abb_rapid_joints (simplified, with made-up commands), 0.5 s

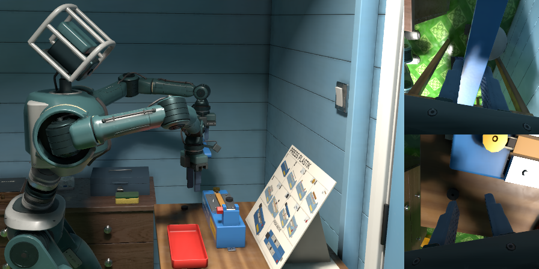R joints 104 1 -114 82 -72 69 51, 447 54 898, 1 1 -100, 41 -91 0, 37. L joints 111 57 -115 77 103 -85 -73, 519 406 972, 0 -1 -100, 100 -1 0, 25. Torso joints 365. Base. Camera 230 -1763 1477, 13 97 -21, 99 -13 2
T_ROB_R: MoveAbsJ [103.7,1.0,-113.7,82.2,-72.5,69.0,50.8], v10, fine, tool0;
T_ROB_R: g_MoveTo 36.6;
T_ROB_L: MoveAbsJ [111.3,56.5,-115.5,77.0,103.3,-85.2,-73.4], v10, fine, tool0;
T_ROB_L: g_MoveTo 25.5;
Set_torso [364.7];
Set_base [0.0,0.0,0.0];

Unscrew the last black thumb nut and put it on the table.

T_ROB_R: MoveAbsJ [109.4,5.5,-120.1,78.5,-64.3,68.1,104.7], v200, fine, tool0;
T_ROB_L: MoveAbsJ [111.5,56.5,-115.4,77.1,103.3,-85.4,-73.4], v10, fine, tool0;
T_ROB_L: g_MoveTo 0.1;
Set_base [-0.1,0.0,0.0];
